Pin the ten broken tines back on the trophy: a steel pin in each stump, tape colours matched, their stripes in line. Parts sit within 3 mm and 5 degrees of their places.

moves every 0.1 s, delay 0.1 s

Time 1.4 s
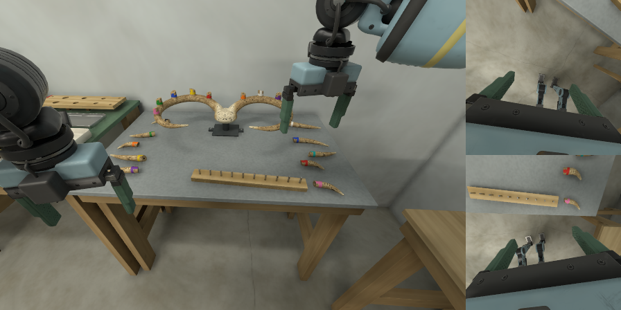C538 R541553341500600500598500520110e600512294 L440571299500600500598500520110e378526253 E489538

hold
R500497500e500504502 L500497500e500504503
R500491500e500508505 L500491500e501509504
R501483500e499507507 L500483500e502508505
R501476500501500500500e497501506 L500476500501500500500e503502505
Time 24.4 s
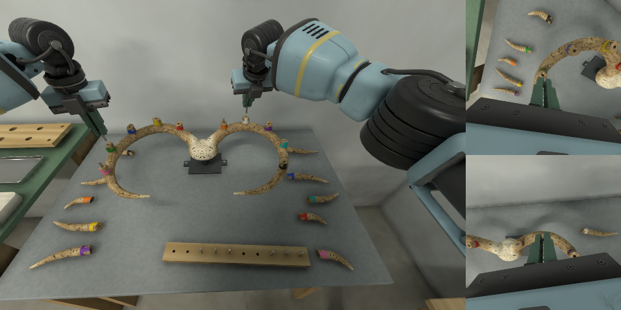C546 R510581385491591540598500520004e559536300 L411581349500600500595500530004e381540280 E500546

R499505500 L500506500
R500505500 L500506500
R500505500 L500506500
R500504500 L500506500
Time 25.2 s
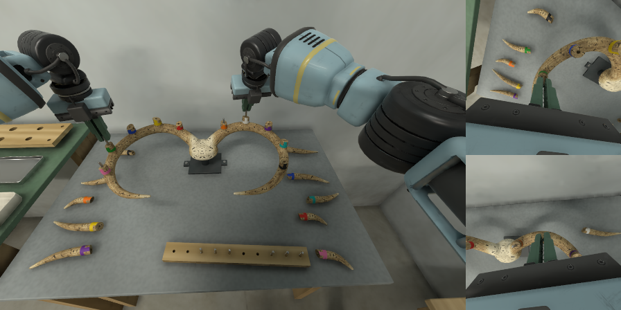C546 R510585385492591540598500520004e559538300 L411586349500600500595500530004e381543279 E500546

R500505500 L500505500
R500505500 L500505500
R500505500 L500504500
R500505500
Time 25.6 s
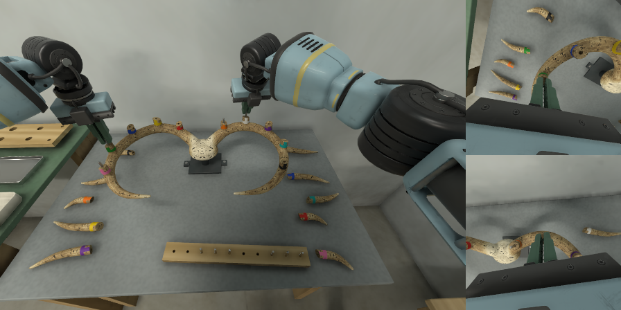C546 R510587385492591540598500520004e560539300 L411588349500600500595500530004e380544279 E500546

R500504500 L500501500
hold
hold
R500500500500500500512 L500501500500500500513
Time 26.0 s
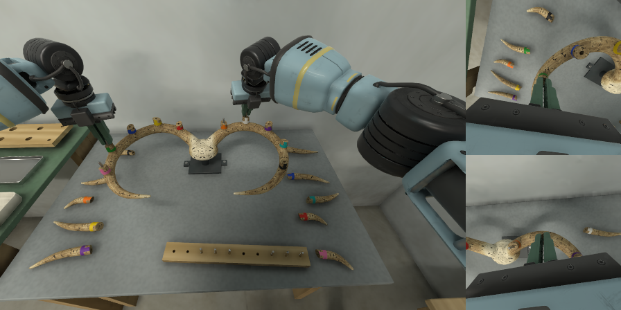C546 R510589385491591540598500520004e560540300 L411589349500600500595500530004e380544279 E500546

hold
hold
hold
R500493500 L500493500
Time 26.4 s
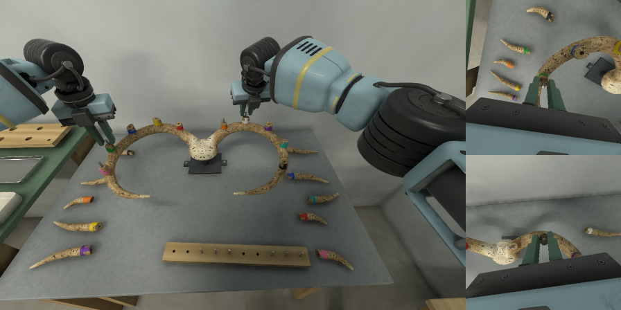C546 R510589385492591540598500520016e560540300 L411589349500600500595500530017e380544279 E500546

R500482499499500500500 L501482499
R501475489498501500500 L507475494501502500500
R504475472498502500500 L518476485503504500500
R508480458497503499500 L528482475503505500500
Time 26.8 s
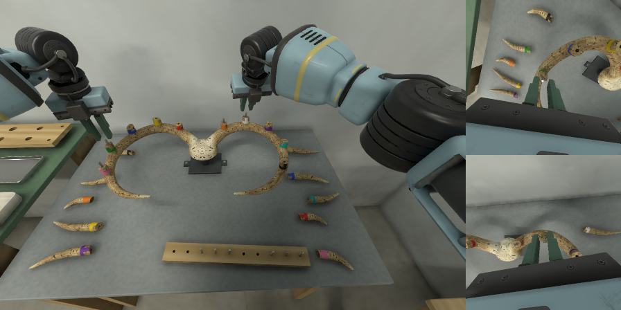C546 R510582383492592539598501520016e561537300 L412583348500600501596500529017e380542279 E500546

R510488448497504499500 L536489469503505500500e492495492
R510496444497504500500 L540498466503505501500
R510501443496504500500 L541504465503505501500
R510505443495504499500 L540508465503505500500
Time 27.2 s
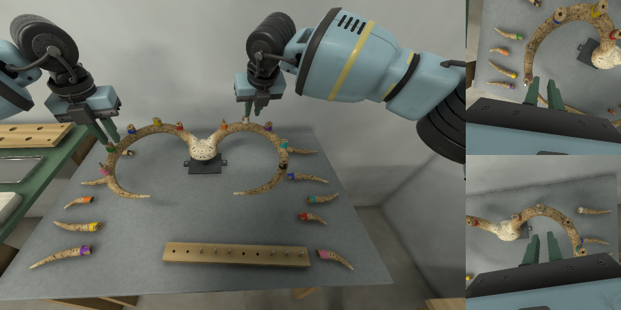C546 R514577363494593536599501515016e579532298 L426578336499600506598500522017e377540276 E500546

R509508443496504499500 L540512466503505500500
R509513444496504499500 L539516467502505500500
R509517444496504500500 L539519467502505500500
R509522445496503500500e519506493 L538522468503505500500
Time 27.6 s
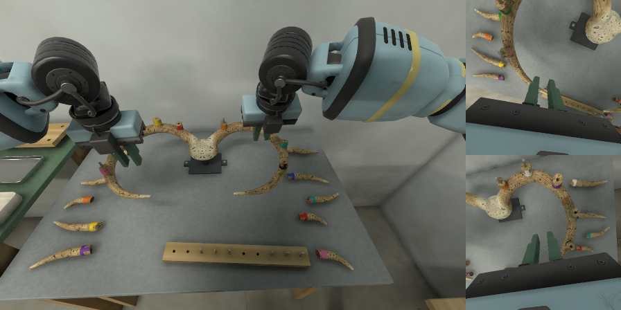C546 R518579339497595531600500509016e592532295 L444582321499599511599499514017e379542277 E500546

R508525447496503499500e516506494 L537523469503505500500e515507513
R508528449496503499500e511511496 L537525469502505500500
R507530451496503500500e508514497 L536526470502505500500
R507534452496503500500e506517498 L535530471502504500500
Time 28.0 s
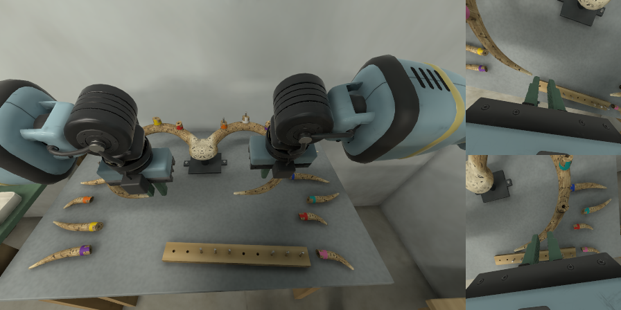C546 R521589316499596527600500504016e599535292 L460592307500599515600499507017e385545283 E500546

R506534454497503500500e504517499 L534530472503504500500
R506537457497503500500 L532533473503504500500
R505541461497503500500 L528536476502504500500
R503539471 L520535484502504500500
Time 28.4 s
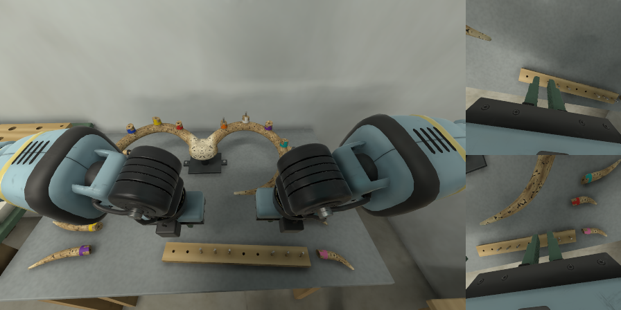C546 R524603296500597523600500500016e601542291 L474605295500598519600500501017e397553290 E500546

R501533485499501500500 L510530492
R500522495 L503520497
R500510499
L500502500
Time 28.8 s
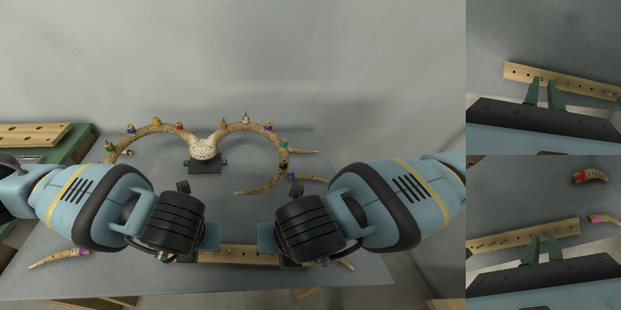C546 R525617288500598521600500498016e600552291 L480617290501598521600500497017e403561291 E500546

hold
hold
hold
R500509501 L500508501
R499518501499501499500 L500517501
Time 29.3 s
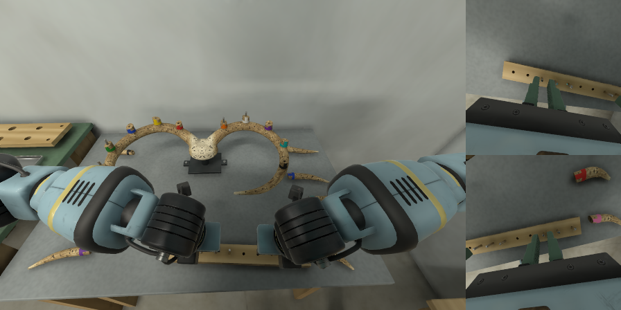C546 R525618288500598521600501498016e600552291 L480618290501598521600500497017e403562291 E500546

R499521500 L499520500
R499517501 L499517500
R500511500 L500510500
hold
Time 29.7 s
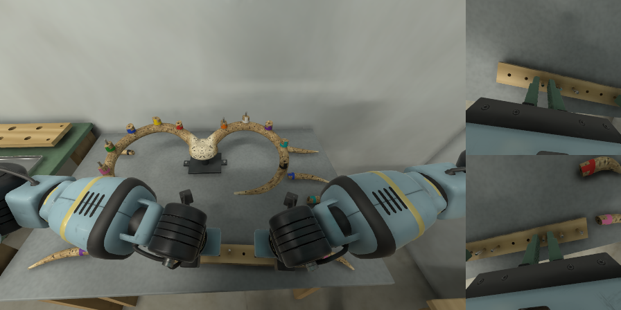C546 R524626288501598520600499497016e599557291 L480626290501598521600500497017e403566290 E500546

hold
R500499500500500500483 L500500500500500500483
hold
hold
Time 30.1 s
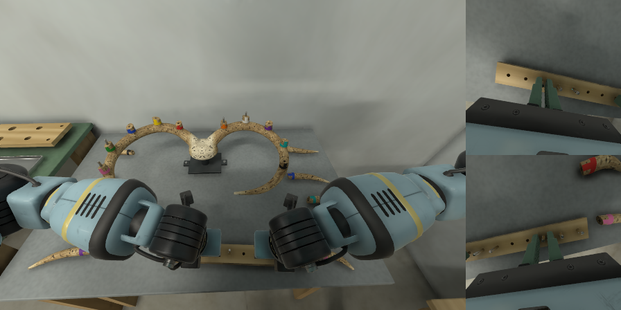C546 R524626288501598520600499497016e599558291 L480626290501598521600500497004e403566290 E500546

hold
hold
hold
hold
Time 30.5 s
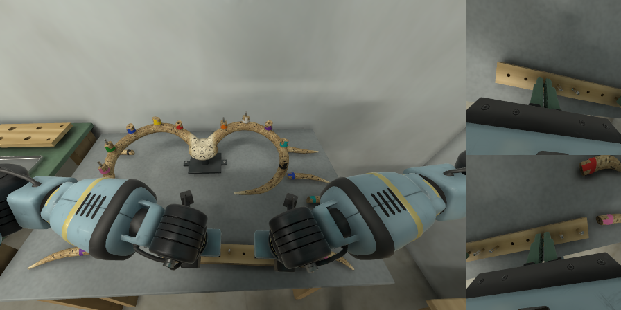C546 R524626288501598520600500497004e599558291 L480626290501598521600500497004e403566290 E500546

hold
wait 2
R500489500 L500489500
R500477501 L498477502
R501466507500499500500e505476501 L492470511500501500500
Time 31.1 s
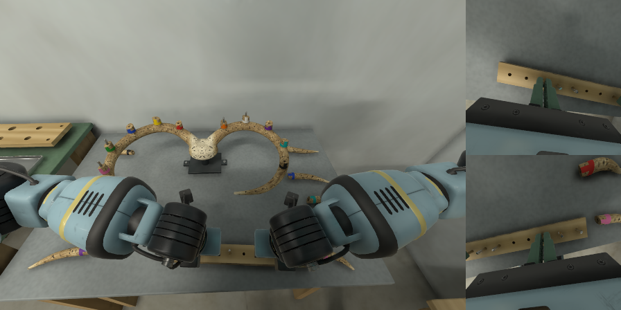C546 R524623288501598520600500497004e599557291 L480623290501598521600500497004e403565290 E500546

R502462515500498500500e507471500 L484469520
R502459523500497500500e508470498 L477469530500501500500
R503461528500497500500e509474496 L472471536
R504463533500497500500e506476496 L471472539500501500500
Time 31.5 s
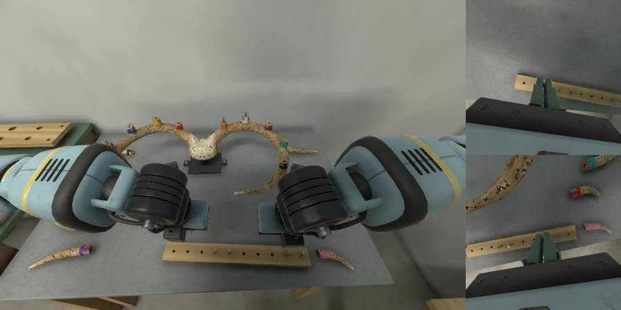C546 R525605297500598520600500501004e602543290 L471609303501598521600500496004e393554287 E500546

R504465535 L470473539
R503466536500497500500 L470474540500501500500
R503467537500497500500 L469474541
R503470539500497500500 L469475541500501501500
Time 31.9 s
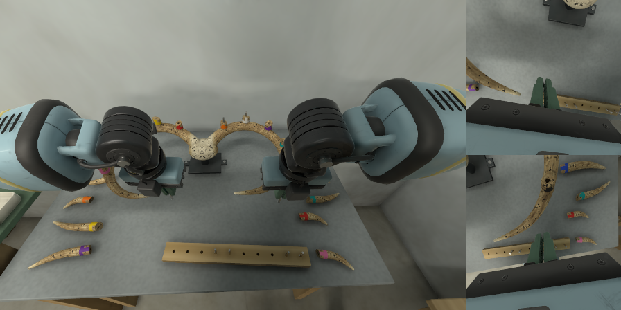C546 R527592311499598520600500504004e604537289 L459598317502598520600499494004e386548283 E500546

R503471541500497500500 L469475541
R502474542500497500500 L469476541501501500500
R501476543501497500500 L469476541e498487498
R501480545501497500500 L469477541500501500500e501487501
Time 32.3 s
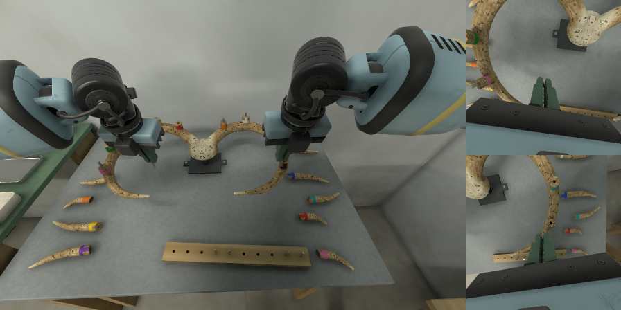C546 R528580329498598519600500509004e601532290 L446588335502598521600500493004e382543280 E500546

R500483546501496500500e482492507 L469477541e505489504
R500487548501496500500 L469477541500501500500e508490506
R500489549501497500500 L470475541501501500500
R501495549501497500500 L471479539
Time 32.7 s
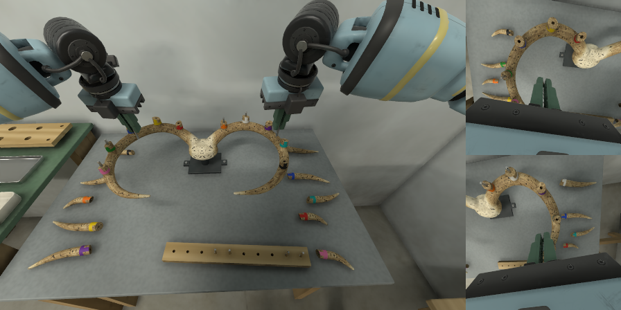C546 R528573349497598520599500514004e594529293 L432578353502598520600499492004e384538282 E500546

R500499549501496500500 L473483536501501501500
R500505545501496501500 L477494531501503501500
R500512539501497501500 L481506526501504501500
R500517526501498500500 L488518517500503500500
